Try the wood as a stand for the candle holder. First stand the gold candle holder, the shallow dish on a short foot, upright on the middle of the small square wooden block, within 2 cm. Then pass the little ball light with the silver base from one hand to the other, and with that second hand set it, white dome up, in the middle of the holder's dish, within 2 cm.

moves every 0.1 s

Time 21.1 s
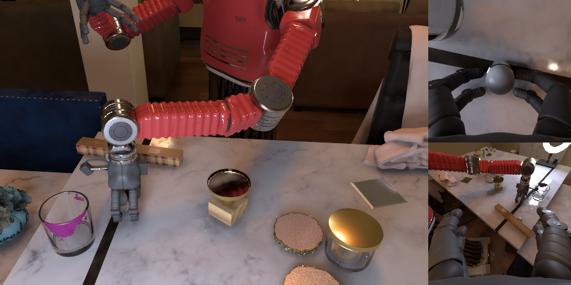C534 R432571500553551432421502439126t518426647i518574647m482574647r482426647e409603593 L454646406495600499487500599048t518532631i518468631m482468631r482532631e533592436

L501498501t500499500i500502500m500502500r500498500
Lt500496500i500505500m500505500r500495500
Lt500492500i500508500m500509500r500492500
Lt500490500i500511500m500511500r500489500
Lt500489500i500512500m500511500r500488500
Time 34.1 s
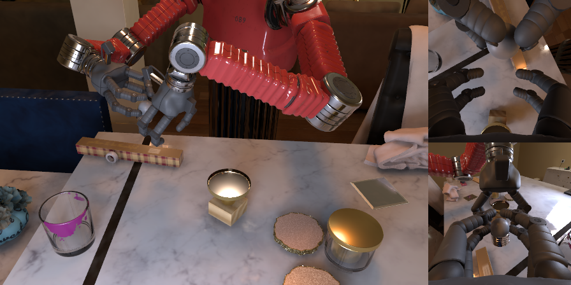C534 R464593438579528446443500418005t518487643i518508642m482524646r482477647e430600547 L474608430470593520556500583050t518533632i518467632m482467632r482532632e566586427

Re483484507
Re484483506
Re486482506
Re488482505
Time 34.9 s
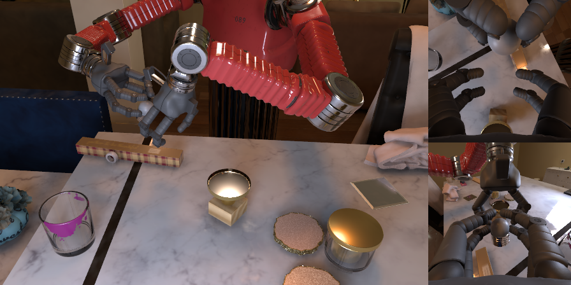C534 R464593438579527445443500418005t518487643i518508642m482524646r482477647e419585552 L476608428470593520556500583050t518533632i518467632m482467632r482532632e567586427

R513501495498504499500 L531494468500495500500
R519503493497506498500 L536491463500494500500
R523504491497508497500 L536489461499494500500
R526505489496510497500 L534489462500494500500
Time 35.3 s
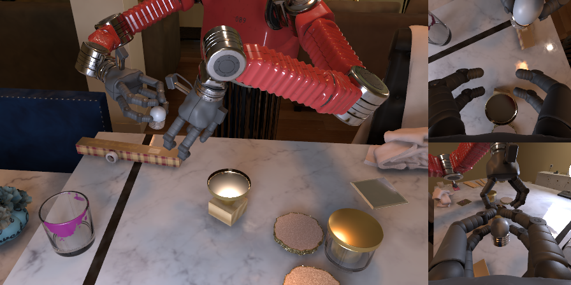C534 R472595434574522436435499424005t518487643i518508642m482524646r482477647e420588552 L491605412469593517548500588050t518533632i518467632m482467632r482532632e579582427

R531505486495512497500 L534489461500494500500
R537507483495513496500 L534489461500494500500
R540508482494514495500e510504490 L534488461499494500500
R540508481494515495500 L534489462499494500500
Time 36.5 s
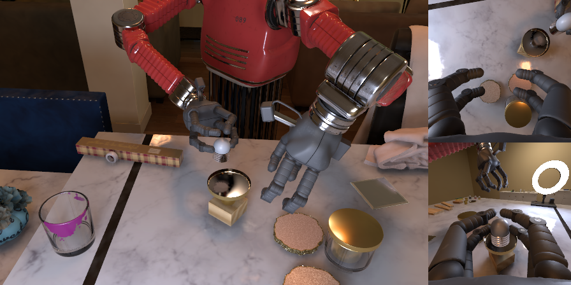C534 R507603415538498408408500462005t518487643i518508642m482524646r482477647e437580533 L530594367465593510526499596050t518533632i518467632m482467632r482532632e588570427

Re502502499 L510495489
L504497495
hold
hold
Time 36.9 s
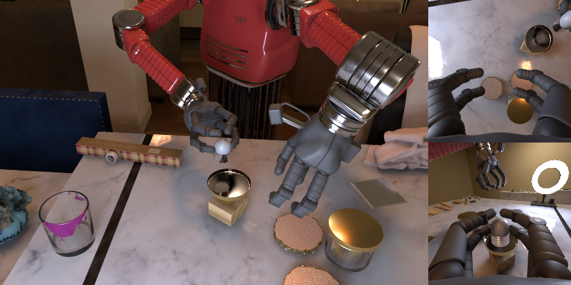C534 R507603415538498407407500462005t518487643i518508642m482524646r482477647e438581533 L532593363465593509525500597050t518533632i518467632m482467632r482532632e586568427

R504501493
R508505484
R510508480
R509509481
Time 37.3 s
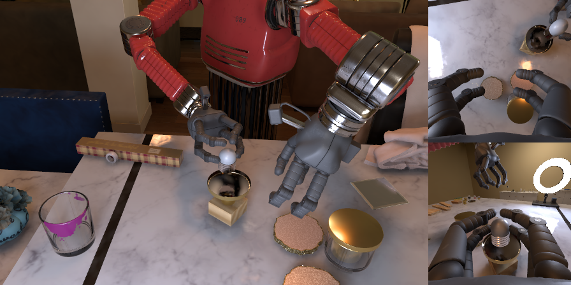C534 R511606408538498407407500462005t518487643i518508642m482524646r482477647e444585530 L532593363465593509525500597050t518533632i518467632m482467632r482532632e586568427

R506509486 L501498501
R504510492
R502510496
R502510498
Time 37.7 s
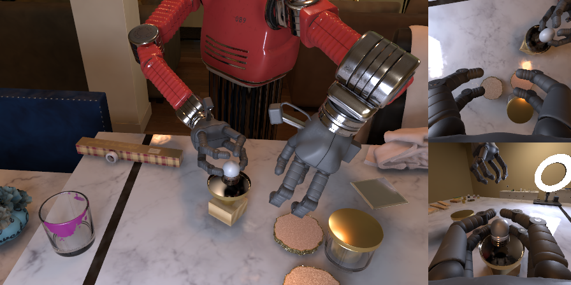C534 R512610405538498407407500462005t518487643i518508642m482524646r482477647e450591529 L533593363465593509525500597050t518533632i518467632m482467632r482532632e586568427

R501509500
R501506501i500501500r500514495
R500503501t500495501i500507502m500491497r500508497
Rt500485503i500518504m500503500r500497500
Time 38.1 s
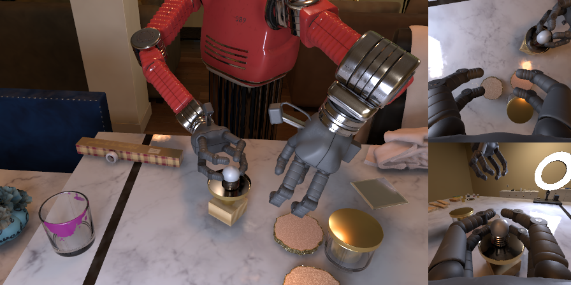C534 R512613405538498407407500462011t518485644i518512643m482524646r482476646e452594529 L533593364465593509525500597050t518533632i518467632m482467632r482532632e586568427

Rt500479503i500524504m500510500r500490500
Rt500483502i500520503m500512500r500489500
Ri500512501
Rm500504500
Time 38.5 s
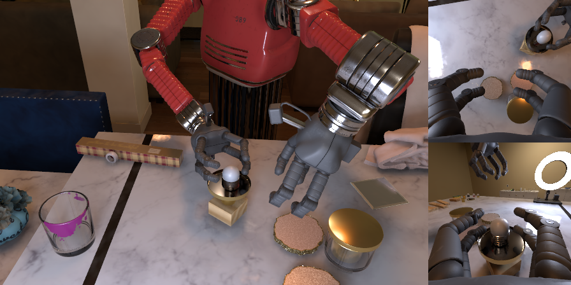C534 R512613405538498407407500462052t518465647i518534647m482535646r482466646e452594529 L533593363465593509525500597050t518533632i518467632m482467632r482532632e586568427

Rr500499500
hold
hold
R498494507502500501500t500497500i500504500m500503500r500497500
R495490515503500502500t500494500i500506500m500506500r500494500
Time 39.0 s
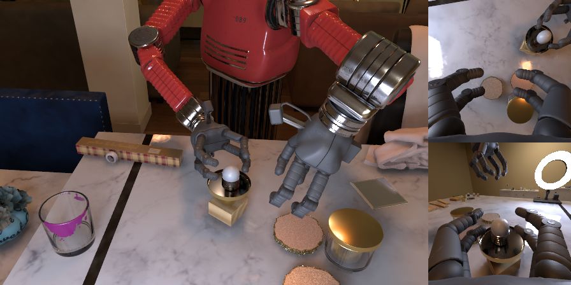C534 R511612406538500407407500462057t518464647i518536647m482536646r482464646e450593530 L533593363465593509525500597050t518533632i518467632m482467632r482532632e586568427

R491485524505500503500
R489481529507500503500
R487475534509500503500e468431507
R487470537511500504500e473424511
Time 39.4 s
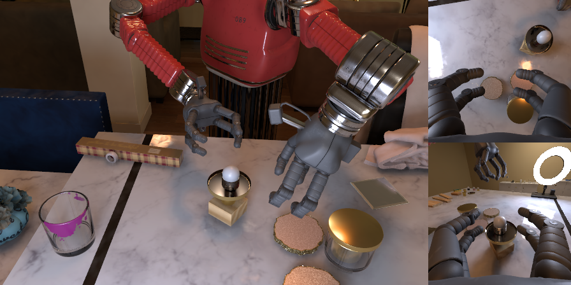C534 R507605417537510408407500463065t518459647i518540647m482541646r482460646e436571532 L533593363465593509525500597050t518533632i518467632m482467632r482532632e586568427

R487470534510500504500e483425513 Le500500500
R490473530509499504500e495429512
R492479523507499503500e503437511
R495484516505500502500e508452508
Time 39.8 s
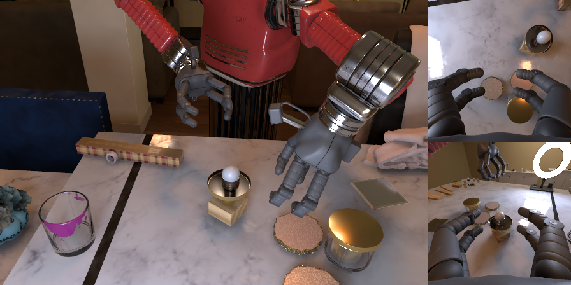C534 R501595430537523410407500462065t518459647i518540647m482541646r482459646e432542537 L533593364465593509525500597050t518533632i518467632m482467632r482532632e586568427

R498491508503500501500e507473504
R500496503
hold
hold
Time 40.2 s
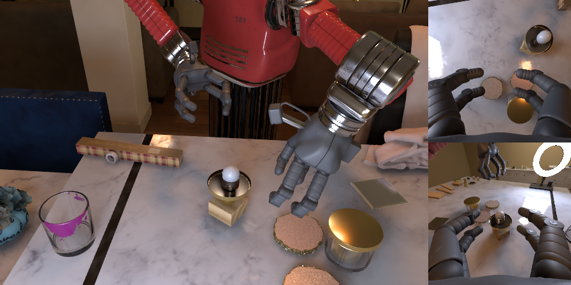C534 R500593432536526411407500462065t518459647i518540647m482541646r482459646e434535539 L533593363465593509525500597050t518533632i518467632m482467632r482532632e586568427

hold
hold
hold
hold
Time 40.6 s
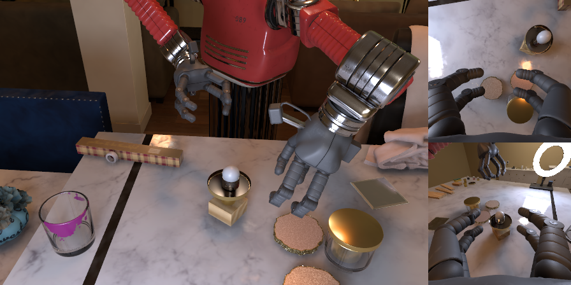C534 R500593432536526411407500462065t518459647i518540647m482541646r482459646e434535539 L533593364465593509525500597050t518533632i518467632m482467632r482532632e586568427

hold
hold
hold
hold
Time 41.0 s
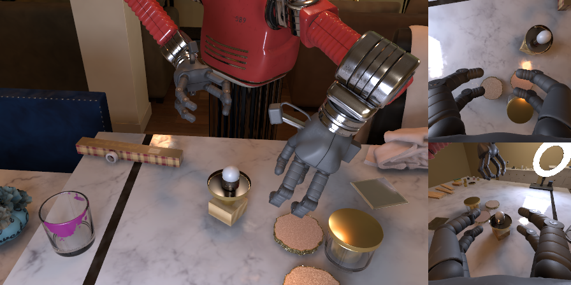C534 R500593432536526411407500462065t518459647i518540647m482541646r482459646e434535539 L533593363465593509525500597050t518533632i518467632m482467632r482532632e586568427

done
